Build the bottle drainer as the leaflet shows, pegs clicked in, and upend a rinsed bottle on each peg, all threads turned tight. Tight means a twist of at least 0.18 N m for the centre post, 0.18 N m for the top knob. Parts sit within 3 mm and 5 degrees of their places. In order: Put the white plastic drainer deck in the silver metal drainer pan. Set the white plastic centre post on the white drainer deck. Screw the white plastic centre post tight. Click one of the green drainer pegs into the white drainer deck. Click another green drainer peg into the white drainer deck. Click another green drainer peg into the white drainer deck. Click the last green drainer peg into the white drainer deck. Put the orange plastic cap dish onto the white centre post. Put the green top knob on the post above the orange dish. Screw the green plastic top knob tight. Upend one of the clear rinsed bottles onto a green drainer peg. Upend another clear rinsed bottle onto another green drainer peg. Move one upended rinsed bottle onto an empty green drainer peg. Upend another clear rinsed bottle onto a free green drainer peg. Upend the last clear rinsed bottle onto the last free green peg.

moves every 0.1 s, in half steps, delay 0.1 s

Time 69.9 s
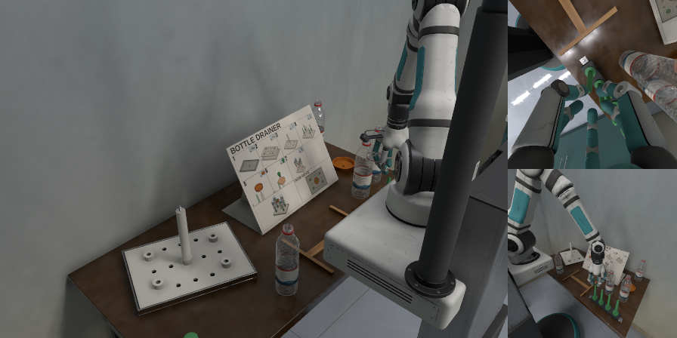C533 R601703562500600500570500572032t500476647i522493647m514519647r486520646l477493646e593559502

R502562496
R502556498
R500540498
R500520498
hold
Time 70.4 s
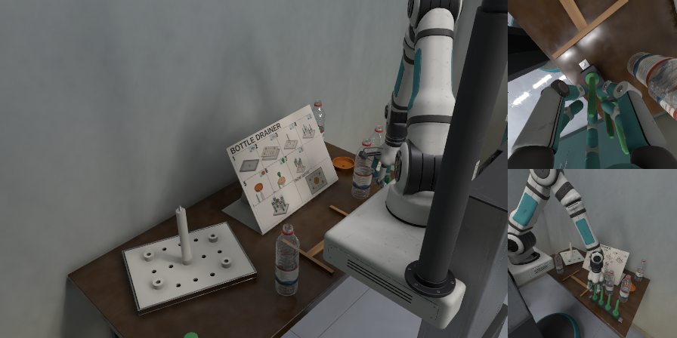C533 R601718561500600499570500572032t500476647i522493647m514519647r486520646l477493646e594566513

hold
Rt500502500i498500500m499498500r501499500l501500500
Rt500506500i495501500m497496500r503496500l504501500
hold
Rt500506500i495502500m497495500r503496500l504501500
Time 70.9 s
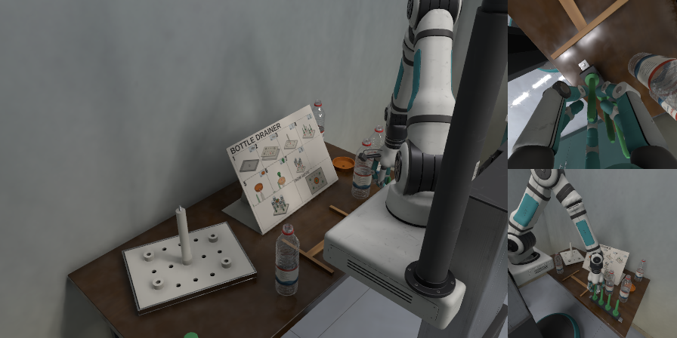C533 R601719561500600500570500572026t500479647i520493647m512517647r487518647l479493646e594566513

Rt500506500i495502500m497495500r503496500l505501500
Rt500506500i495502500m497495500r503496500
Rt500506500i495502500m496495500r503496500l505501500
Rt500506500i494502500m496495500r503496500l505502500
Rt500503500i494502500r503496500l505502500
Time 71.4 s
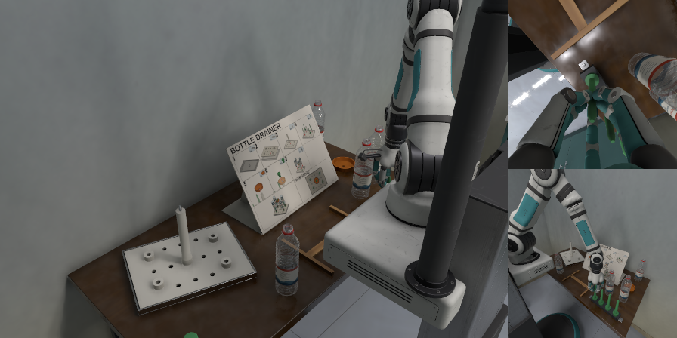C533 R601719561500600500570500572012t500487647i513496647m508511648r491513647l485495647e594566513

Rt500501499i494502500m499499499r500499500l505502500
Rt500504497i495501498m497496497r502497498l502501498
Rt500509496i491503494m493491494r506493495l508503495
Rt500513494i486504490m490486491r509488492l513504492
Rt500514493i483505489m489484489r511485490l516505490
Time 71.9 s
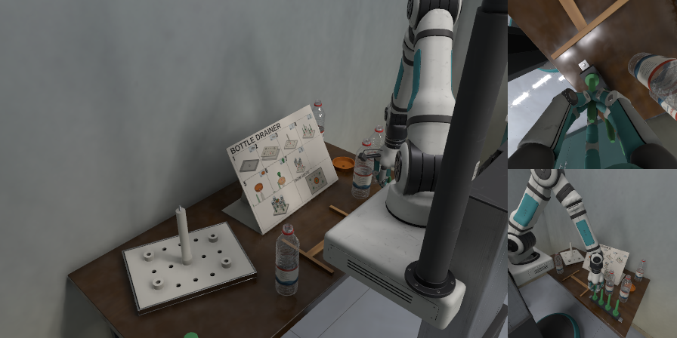C533 R601719561500600500570500572009t500489648i510497648m507510648r492512647l487496647e594566513

Rr511485489
hold
Rr510486490
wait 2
R500484498
R500464498
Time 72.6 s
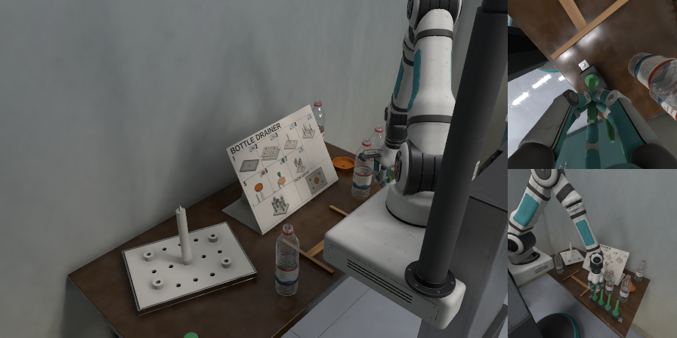C533 R601719561500600500570500572008t500489648i510497647m507510648r492511647l488496646e594566513

R500448498
R498442496500498500500
R479450492500492500500
R454464487500486500500
R429476480498484500500
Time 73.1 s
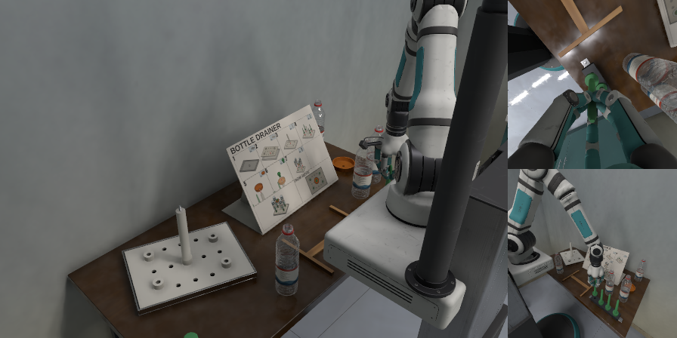C533 R599706561500600500568500574008t500489648i510497647m507510648r492511647l488496646e592560504

R410480474498484500500
R402482473500484500500
R400486473500484502500
R400488473500486502500
R402488473500488502500
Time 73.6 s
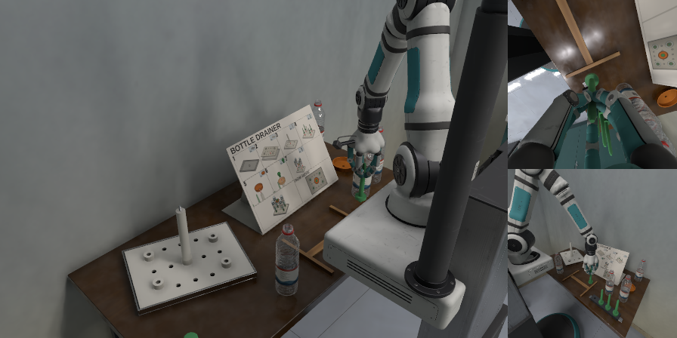C533 R575701554501600500556500583008t500489648i510497647m507510648r492511647l488496646e582556496

R402488473500486502500
R400490473498486502500
R400490473498486502500
R400490475500486502500
R400492475500486502500
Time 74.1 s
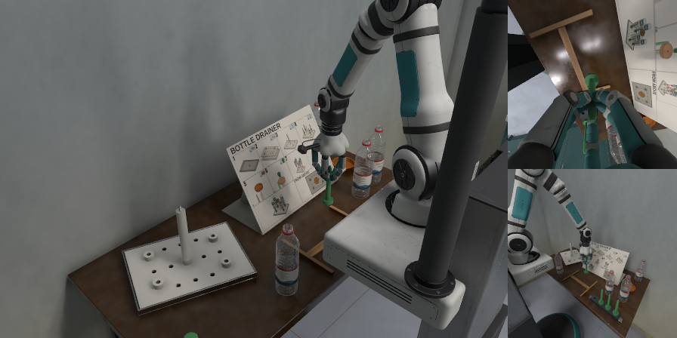C533 R548698547501600500544500590008t500489648i510497647m507510648r492511647l488496646e572555491

R400492475498486502500
R400492475498484502500
R400490475500482502500
R401490477500480502500
R403492477498480502500
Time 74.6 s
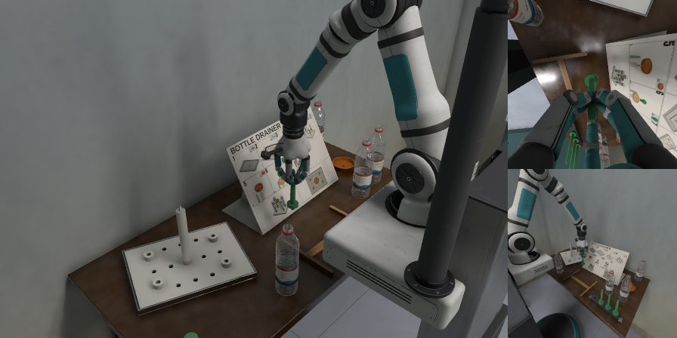C533 R519696540501600500531499595008t500489648i510497647m507510648r492511647l488496646e562556489

R403492477498478502500
R403490477500474502500
R401490479500472502500
R401490479500470502500
R403492477500468500500
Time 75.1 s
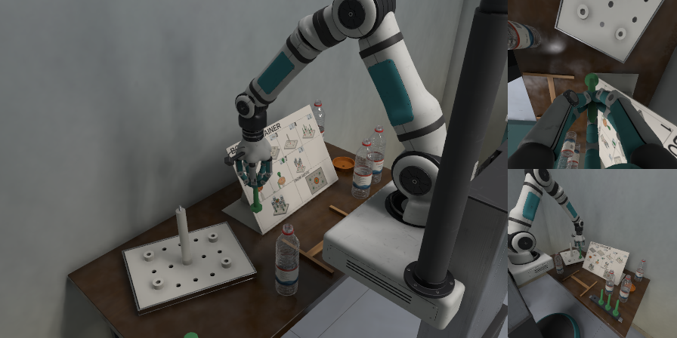C533 R491694534501600500508500600008t500489648i510497647m507510648r492511647l488496646e550561488

R403494477498466500500i484505489m488486489l514506491
R402496475498466502500
R404496475500468502500
R404498471500470502500
R404500469500470502500
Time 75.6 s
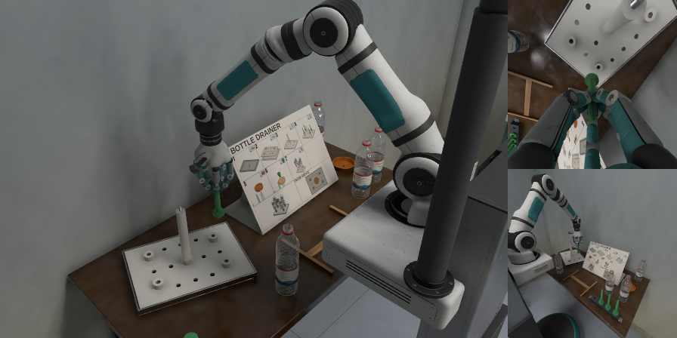C533 R463693527501600500476500597008t500490647i510497647m507510648r492511647l487496646e535570488

R406500469500472502500
R406502467498474502500
R406502467498478502500
R407504466500480502500
R409504464500480502500
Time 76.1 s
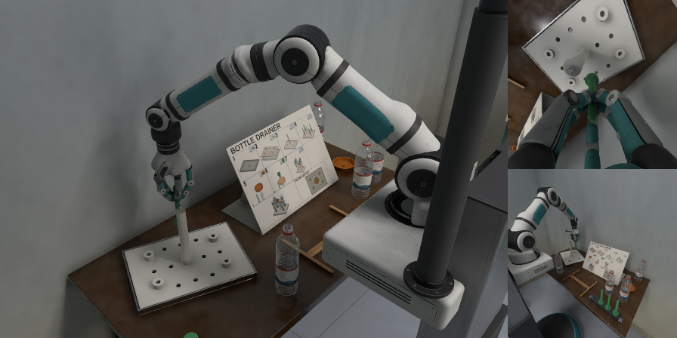C533 R436694518501600500453501588008t500490647i510497647m507510648r492511647l487496646e520584485

R416502468500482502500
R437502475500488502500
R462500484500494502500
R483498494
hold
